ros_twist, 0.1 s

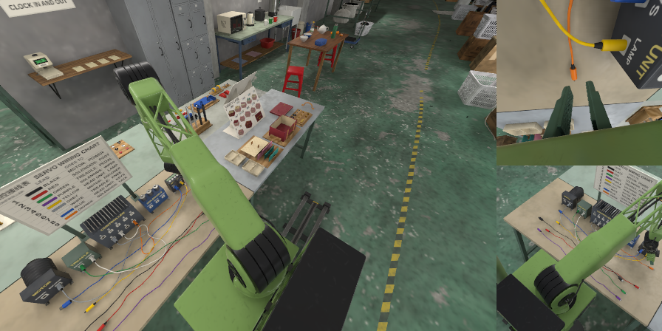R 744 -233 64, 11 -34 -94, 95 30 0, 24. Base. Camera -12 133 1062, 40 -52 -75, -79 -61 0

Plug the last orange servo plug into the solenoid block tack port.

twist: {linear: {x: -0.011, y: -0.027, z: -0.056}, angular: {x: 0.01, y: -0.02, z: -0.57}}
gripper: {position: 0.024}
cmd_vel: {linear: {x: 0.000, y: 0.000}, angular: {z: 0.00}}
